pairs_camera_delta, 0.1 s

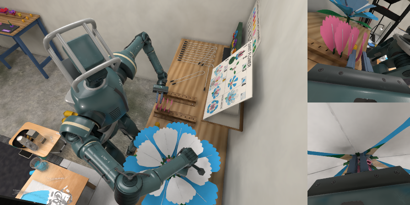R 138 350 910, -7 56 82, -33 77 -55, 9. L 36 -6 1230, -15 93 -34, -99 -17 -2, 17. Base. Camera 1877, -3 -59 -81

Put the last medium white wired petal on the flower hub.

R: position x=-4 y=+0 z=+4 grip=-9 | L: position x=+0 y=+1 z=-1 | base forward=+0 left=+0 turn_left=+0.0
